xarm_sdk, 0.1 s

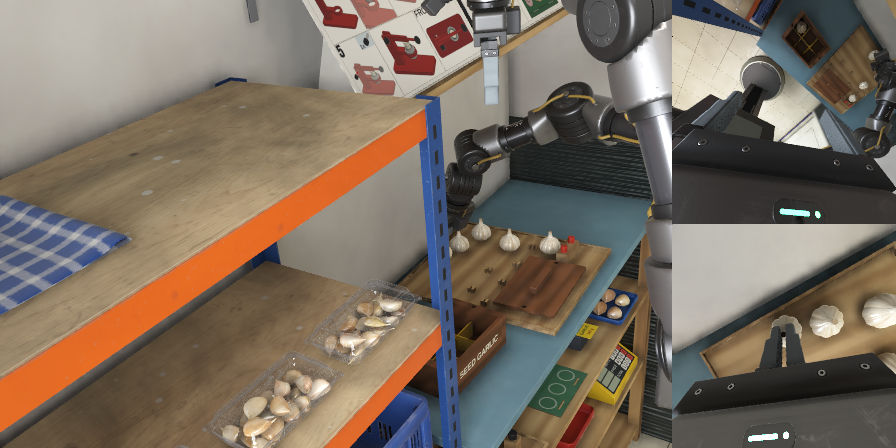R 713 -457 920, 38 -16 -91, -38 -93 0, 7. L 426 -43 1463, 0 0 -100, 34 -94 0, 110. Base. Camera 53 1015 1811, 49 -75 -45, -86 -49 -12
right.set_servo_cartesian([712.6, -457.5, 919.9, 179.7, -24.3, -22.0])
right.set_gripper_position(55)
left.set_servo_cartesian([426.3, -42.9, 1463.1, 180.0, 0.0, 19.9])
left.set_gripper_position(850)
base.move(0.0, 0.0, 0.0)

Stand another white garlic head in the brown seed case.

right.set_servo_cartesian([712.1, -455.7, 954.4, 179.8, -24.3, -22.0])
right.set_gripper_position(0)
left.set_servo_cartesian([426.0, -42.6, 1463.2, 180.0, 0.0, 19.9])
